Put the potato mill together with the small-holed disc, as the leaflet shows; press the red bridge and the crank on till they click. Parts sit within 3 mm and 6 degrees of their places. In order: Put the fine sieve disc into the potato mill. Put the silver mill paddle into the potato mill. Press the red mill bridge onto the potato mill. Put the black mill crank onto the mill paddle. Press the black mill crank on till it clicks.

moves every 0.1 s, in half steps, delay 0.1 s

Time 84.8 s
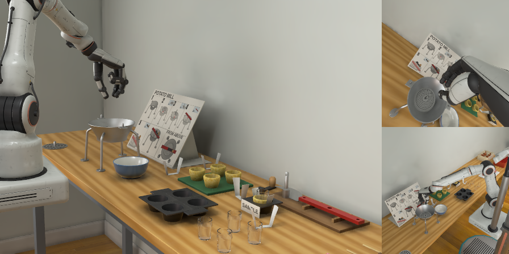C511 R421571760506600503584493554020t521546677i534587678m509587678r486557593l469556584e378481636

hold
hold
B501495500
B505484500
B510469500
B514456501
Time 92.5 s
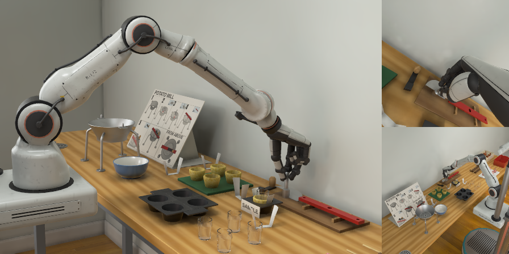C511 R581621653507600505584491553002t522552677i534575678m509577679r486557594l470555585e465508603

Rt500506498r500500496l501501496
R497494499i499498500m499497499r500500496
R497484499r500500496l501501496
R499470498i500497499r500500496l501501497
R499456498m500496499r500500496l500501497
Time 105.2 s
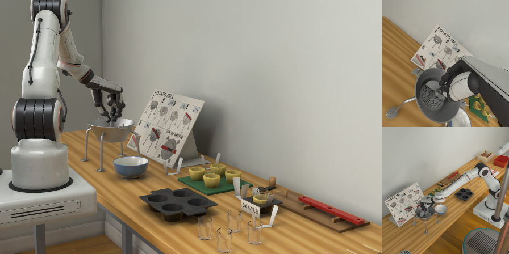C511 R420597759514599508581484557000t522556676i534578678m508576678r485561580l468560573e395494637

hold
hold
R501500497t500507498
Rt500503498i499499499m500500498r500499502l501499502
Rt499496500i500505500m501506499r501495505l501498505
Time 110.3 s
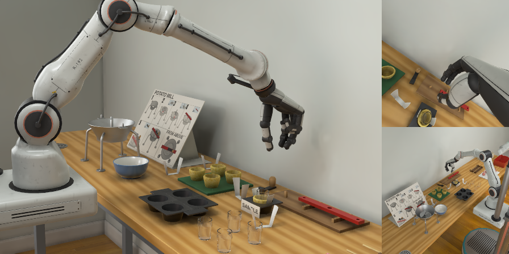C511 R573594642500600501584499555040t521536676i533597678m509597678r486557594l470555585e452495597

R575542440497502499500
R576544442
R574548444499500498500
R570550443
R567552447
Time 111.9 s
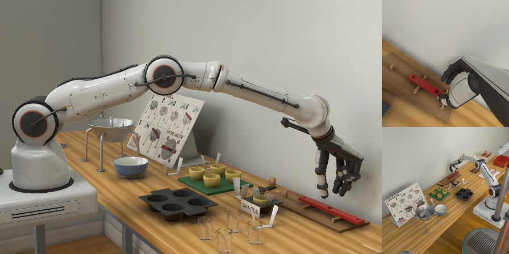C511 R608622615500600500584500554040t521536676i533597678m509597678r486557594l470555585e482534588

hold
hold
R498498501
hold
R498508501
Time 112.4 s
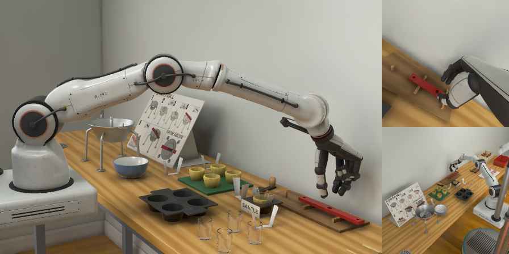C511 R608622615500600500584500554040t521536676i533597678m509597678r486557594l470555585e482533588

R496526499500502500500
R496540499
R496538499500502500500
R496534499
R497532499
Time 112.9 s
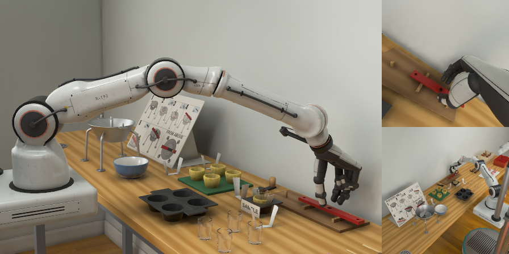C511 R607630615500600500585500553040t521536676i533597678m509597678r486557594l470555585e483536588

R498524501
R498508501
hold
hold
R497500499t500506500i500496500m500495500
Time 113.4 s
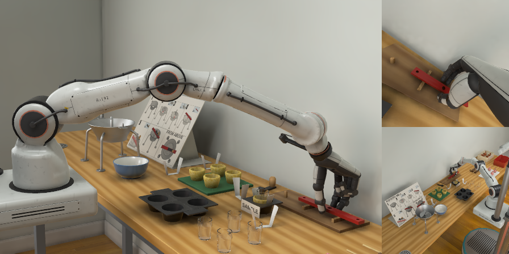C511 R607634615500600500585500553040t521536676i533597678m509597678r486557594l470555585e484538588

hold
Ri500496500m500495500
Rt500504500i500496500m500495500
Rt500504500i500496500m500495500
Ri500496500m500495500
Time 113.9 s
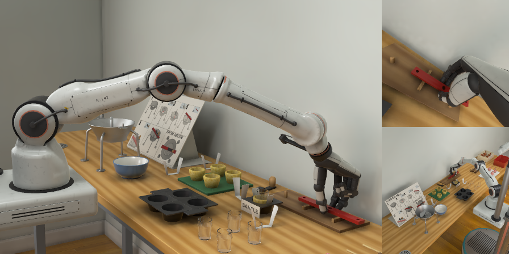C511 R607635615500600500585500553027t521543677i534591678m509590678r486557594l470555585e484538588

Rt500501500i500496500m500495500
Rt500499500i500496500m500500499
Ri500495500m500501499
Rt501506499i500499500m500497499r500500499l500500499
Rt501514496i499497498m499493498r500501496l500501497
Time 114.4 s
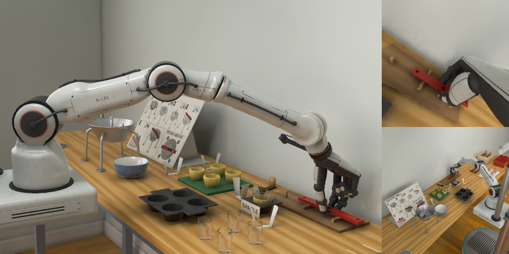C511 R607635615500600500585500553024t521542677i534586678m509588677r486557594l470555585e484538588

R497486499t502521494i499494497m499490497r500500496l501500496
R497472499t502520494i499492497r500500496l501501496
R498458501t501518495r500500496l501501496
R496452501m500490496r500500496
R498440501r500501496l500501497
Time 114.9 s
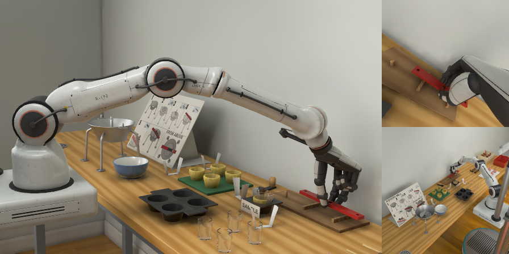C511 R607629615500600500585500553021t522545676i534587678m509587678r486557588l470557579e483536588

R497434499r500501496l500501497
R498440501
R496454499r499501496l500501497
R496476501
R498490501
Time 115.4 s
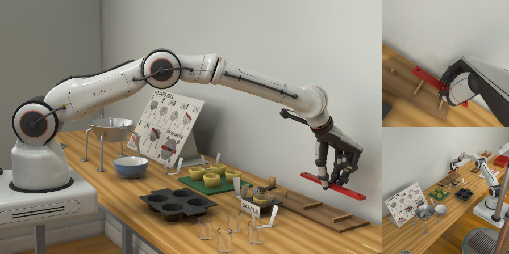C511 R607615615500600500585500553021t522545676i534587678m509587678r486558582l469558574e480530588

Rr500502498l500501498
hold
R494494502
R481478513
R463458527
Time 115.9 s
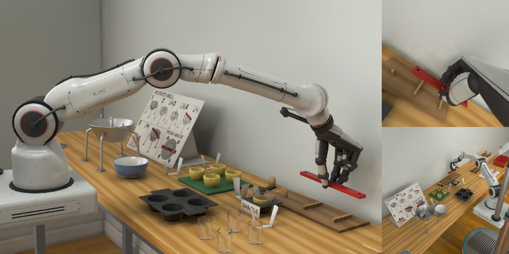C511 R607614615500600500585500553021t522545676i534587678m509587678r486560580l469559572e480529588

R441450545
R422458559
R414466566
R412470567
R412474567
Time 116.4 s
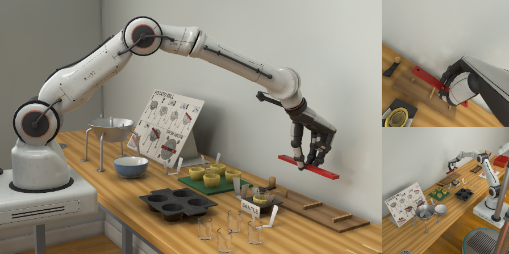C511 R587603631501600500585499553021t522545676i534587678m509587678r486560580l469559572e464505594

R412478567
R412478567498498501500
R412480567
R412480567
R414482566
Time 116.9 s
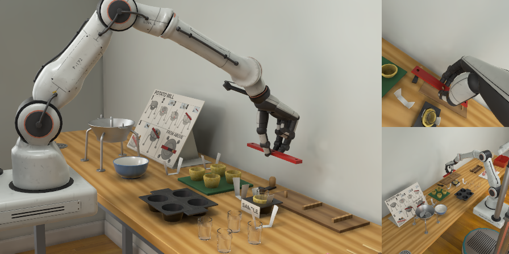C511 R563598649502600500585499553021t522545676i534587678m509587678r486560580l469559572e446491599

R413484568
R410484567
R410484567
R414484566
R414488566
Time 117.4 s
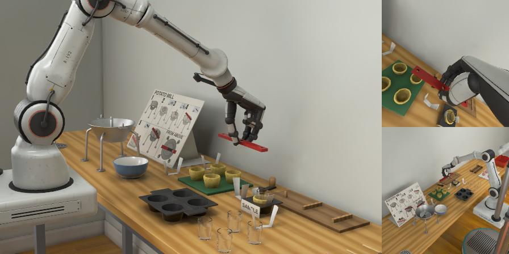C511 R542594666502600499585499553021t522545676i534587678m509587678r486560580l469559572e434485601

R412488567
R412488565500500500500
R412486567
R412486567
R412488567
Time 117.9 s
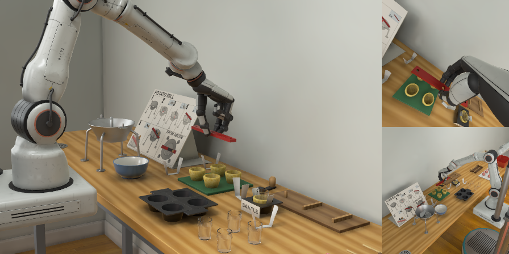C511 R518591684502600499585498553021t522545676i534587678m509587678r486560580l469559572e422481603

R414490564m499489495r499501499
R414492564
R412490567
R412490567
R412490567500498500500
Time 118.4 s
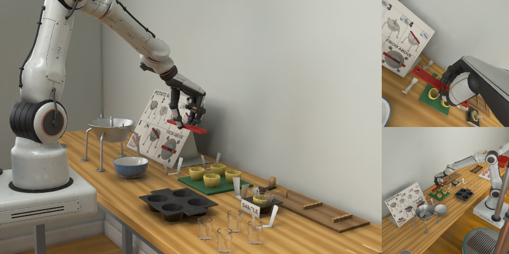C511 R495589703502600499585499553021t522545676i534587678m509587677r485561579l469559572e414480605

R412492565
R414492564
R414492564
R412492567
R412494565
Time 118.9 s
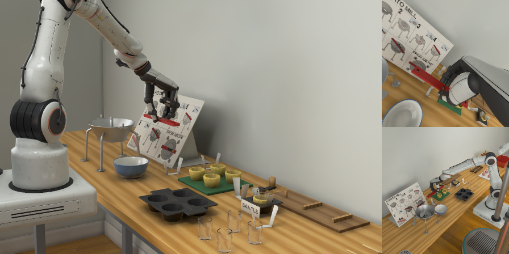C511 R471587721503600499584498554021t522545676i534587678m509587677r485561579l469559572e410481610

R414494564
R414496564
R412496567
R414496564
R414498564
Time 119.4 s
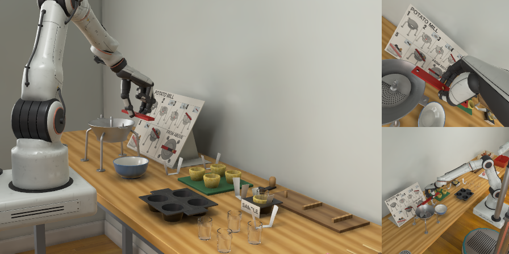C511 R447586740503600499584498554021t522545676i534587678m509587677r485561579l469559572e405485621

R414500564
R416502563
R422504559
R439510545
R457514531
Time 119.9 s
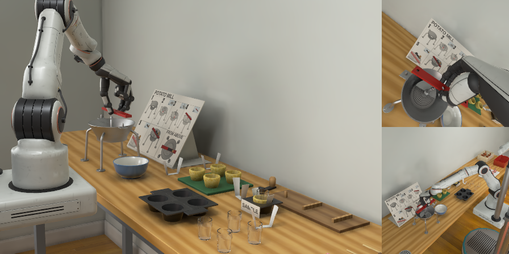C511 R425588757503600498584499554021t522545676i534587678m509587677r485561579l469559572e399492635

R480508515
hold
R501496497
hold
hold
